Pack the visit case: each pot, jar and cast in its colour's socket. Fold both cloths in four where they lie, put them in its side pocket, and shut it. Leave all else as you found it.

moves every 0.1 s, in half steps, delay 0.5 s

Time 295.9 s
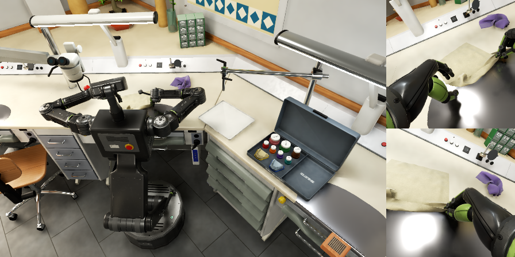C545 R407802612470595503509499600000t518549623i526554627m505538619r490543556l478542551e493748562 L352788603535594497491500400037t515479624i524427626m506427625r490460566l479461560e263752548

L526506516493524520500
L526506516493526520500i500499500m500499500
L525504514493526520500
L525506514491526519500t500501500
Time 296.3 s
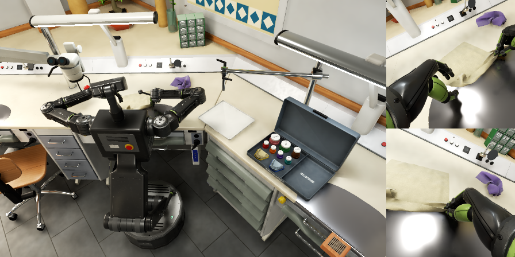C545 R407802612470595503509499600000t518549623i526554627m505538619r490543556l478542551e493748562 L354789604528596493483497401038t515480624i524427626m506427625r490460566l479461560e266752553

L526506513493526520500
L526508513493526520500
L525508514493526520500
L523508513492524517500
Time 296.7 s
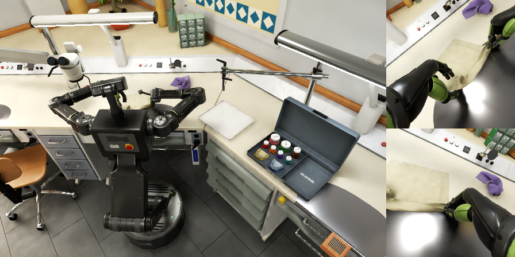C545 R407802612470595503509500600000t518549623i526554627m505538619r490543556l478542551e493748562 L358791608511598483466488407039t515480624i524426626m506426625r490460566l479461560e274751564

L519510509495520514500
L513514504496512510500
L507518501499506504500
L501520499
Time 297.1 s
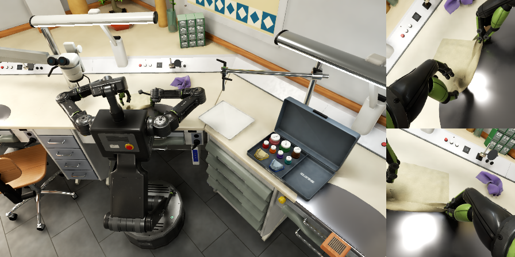C545 R407802612470595503509499600000t518549623i526554627m505538619r490543556l478542551e493748562 L363793611492597476452476416040t515481624i524426626m506426625r490460566l479461560e284750573

L500520497e499506499
L500520497e499504499
L501514499
L501510499
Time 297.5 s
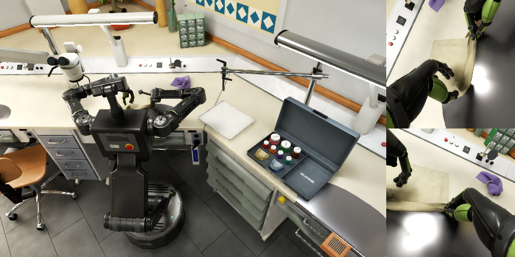C545 R408802612470595503509499600000t518549623i526554627m505538619r490543556l478542551e493748562 L365796613482595475445469422040t515481624i524426626m506426625r490460566l479461560e289751577

hold
hold
hold
hold
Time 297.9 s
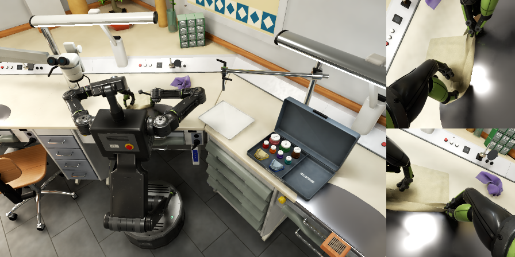C545 R407802612470595503509499600000t518549623i526554627m505538619r490543556l478542551e493747562 L365801612482595475445469422040t515481624i524426626m506426625r490460566l479461560e289752577

hold
hold
L498496496
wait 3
L504500493
L509502484
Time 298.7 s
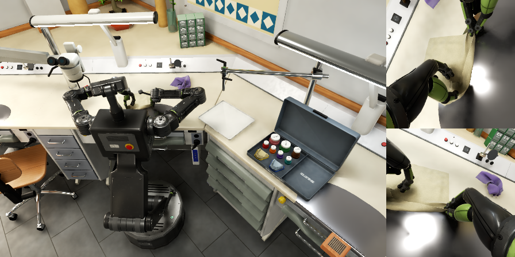C545 R407802612470595503509499600000t518549623i526554627m505538619r490543556l478542551e493747562 L366801613483595475445469422040t515481624i524426626m506426625r490460566l479461560e289752577

L510502480
L510500480
L505500483
L498500487
